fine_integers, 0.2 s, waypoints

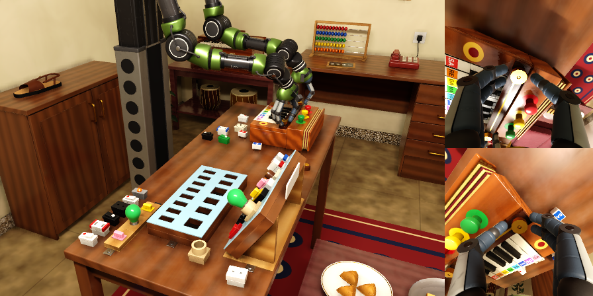R 544 -63 919, -1 0 -100, -60 -80 0, 37, tips 0 -28 145, 12 26 147, -12 27 147. L 556 174 917, 0 0 -100, 97 26 0, 39, tips 0 28 145, 12 -26 147, -12 -29 146. Base. Camera 813 -1469 1511, -32 83 -45, 94 35 0
54448,-6284,91852,29764,-9976,-88,3726,0,-2790,14530,1152,2572,14650,-1152,2720,14658,55644,17386,91719,19150,24891,10,3876,0,2830,14543,1151,-2640,14671,-1152,-2871,14639,0,0,0

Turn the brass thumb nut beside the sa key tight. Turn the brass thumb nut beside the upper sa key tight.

54423,-6307,91915,29765,-9967,-84,3675,0,-2778,14532,1152,2627,14661,-1151,2618,14648,55635,17345,91796,19141,24892,3,3717,0,2827,14564,1151,-2720,14659,-1152,-2699,14636,-9,1,-1
